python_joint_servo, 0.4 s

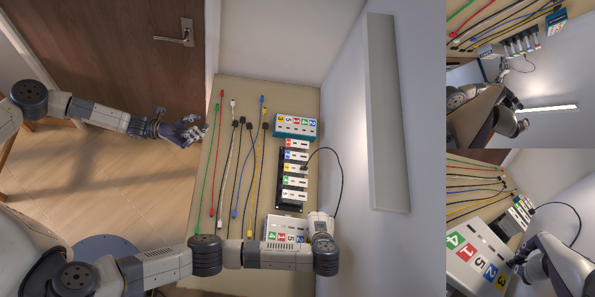R joints 50 31 56 52 13 -91 -90, 556 -666 899, 15 -16 -98, 89 46 6, 3, tips 16 34 124, 22 53 125, 9 52 125, -10 43 56, -22 42 51. L joints 77 7 -106 72 -106 -36 31, 613 -209 1087, 40 -53 75, 7 83 55, 11, tips 15 -29 124, 15 -65 126, 6 -44 74, -10 -40 66, -21 -39 59. Torso joints 702. Base. Camera 207 -480 2000, 37 17 -91, 50 -86 4
right.servo_j([0.880, 0.548, 0.970, 0.907, 0.232, -1.587, -1.567])
right.gripper.move(0.003)
right.move_thumb(0.016, 0.034, 0.124)
right.move_index(0.022, 0.053, 0.125)
right.move_middle(0.009, 0.052, 0.125)
right.move_ring(-0.010, 0.043, 0.056)
right.move_little(-0.022, 0.042, 0.051)
left.servo_j([1.342, 0.126, -1.848, 1.263, -1.847, -0.629, 0.536])
left.gripper.move(0.011)
left.move_thumb(0.015, -0.029, 0.124)
left.move_index(0.015, -0.065, 0.126)
left.move_middle(0.006, -0.044, 0.074)
left.move_ring(-0.010, -0.040, 0.066)
left.move_little(-0.021, -0.039, 0.059)
torso.move(0.702)
base.move(0.000, 0.000, 0.000)

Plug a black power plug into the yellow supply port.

right.servo_j([0.875, 0.551, 0.973, 0.890, 0.235, -1.571, -1.574])
right.gripper.move(0.000)
right.move_thumb(0.018, 0.061, 0.113)
right.move_index(0.020, 0.039, 0.119)
right.move_middle(0.005, 0.039, 0.117)
right.move_ring(-0.011, 0.042, 0.056)
right.move_little(-0.021, 0.041, 0.051)
left.servo_j([1.342, 0.125, -1.849, 1.261, -1.847, -0.629, 0.537])
left.gripper.move(0.010)
left.move_index(0.015, -0.066, 0.125)
